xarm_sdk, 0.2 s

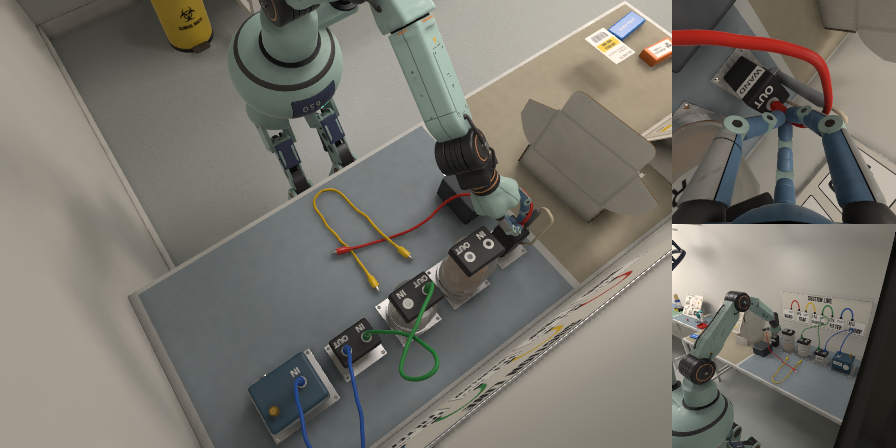R 674 107 136, 52 39 -76, 75 22 62, 3, tips 0 -7 144, 10 4 147, -7 6 147. Base. Camera 785 -415 991, -35 22 -91, 57 82 -2
arm.set_servo_cartesian([674.0, 107.1, 136.4, 140.8, -10.5, 114.5])
arm.set_gripper_position(16)
arm.move_thumb(0.0, -7.0, 144.4)
arm.move_index(10.4, 4.3, 146.6)
arm.move_middle(-7.4, 6.3, 146.8)
base.move(0.0, 0.0, 0.0)

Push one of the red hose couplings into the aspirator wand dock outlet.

arm.set_servo_cartesian([671.7, 107.9, 122.2, 141.3, -10.6, 114.5])
arm.set_gripper_position(0)
arm.move_thumb(0.0, -6.6, 143.7)
arm.move_index(1.5, 0.8, 142.4)
arm.move_middle(-0.7, 0.3, 142.5)
base.move(0.1, -0.1, 0.0)
